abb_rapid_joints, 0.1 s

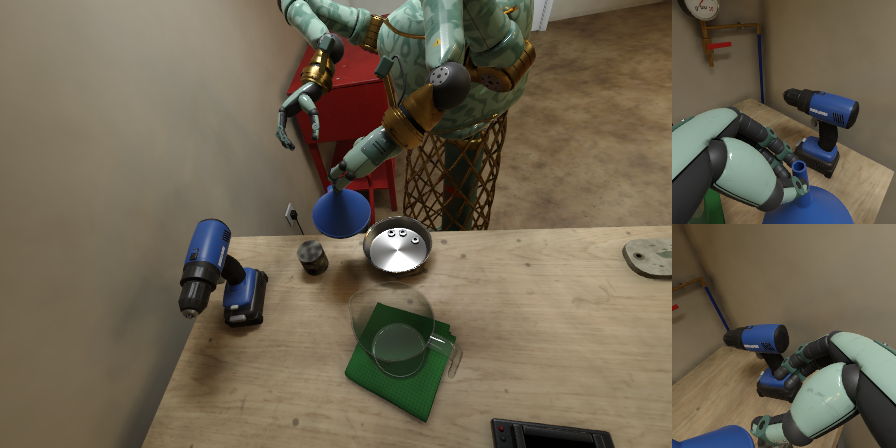R joints 130 23 68 117 52 58 -10, 459 31 275, 42 76 -50, 85 -52 -7, 38, tips 13 14 105, 18 65 105, 3 65 105. L joints 152 -14 -37 107 -83 60 134, 475 172 275, 21 -69 -69, -96 -30 0, 7, tips 13 -28 104, 17 -50 105, 3 -46 105. Torso joints 743. Camera 651 524 603, -25 -62 -75, -78 59 -22
T_ROB_R: MoveAbsJ [129.9,23.3,68.3,117.1,51.9,57.9,-10.3], vmax, fine, tool0;
T_ROB_R: g_MoveTo 38.0;
T_ROB_R: Set_thumb [12.6,14.2,104.7];
T_ROB_R: Set_index [17.8,64.9,105.3];
T_ROB_R: Set_middle [3.4,64.7,105.2];
T_ROB_L: MoveAbsJ [152.5,-14.4,-36.5,106.5,-83.5,60.5,133.7], vmax, fine, tool0;
T_ROB_L: g_MoveTo 7.2;
T_ROB_L: Set_thumb [12.7,-27.9,104.1];
T_ROB_L: Set_index [17.5,-49.8,105.2];
T_ROB_L: Set_middle [3.0,-45.6,104.8];
Set_torso [743.3];

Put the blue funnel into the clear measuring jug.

T_ROB_R: MoveAbsJ [126.5,21.1,66.7,115.3,45.1,58.1,-8.1], vmax, fine, tool0;
T_ROB_R: g_MoveTo 37.9;
T_ROB_R: Set_thumb [12.8,14.2,104.9];
T_ROB_R: Set_index [17.7,64.6,105.9];
T_ROB_R: Set_middle [3.5,64.9,105.2];
T_ROB_L: MoveAbsJ [149.7,-12.4,-26.9,100.9,-83.4,56.2,132.2], vmax, fine, tool0;
T_ROB_L: g_MoveTo 0.0;
T_ROB_L: Set_thumb [14.2,-40.3,100.6];
T_ROB_L: Set_index [17.6,-41.6,102.5];
T_ROB_L: Set_middle [3.3,-42.6,103.3];
